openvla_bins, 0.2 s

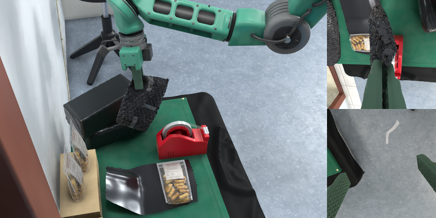R -27 -378 1421, 1 71 71, -8 -71 70, 104. L -64 -54 1066, 10 83 55, 15 -56 82, 3. Base. Camera 1005, -1 -71 -71

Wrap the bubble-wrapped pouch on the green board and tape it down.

128 128 128 128 128 128 255 133 118 137 117 147 147 5 128 128 128
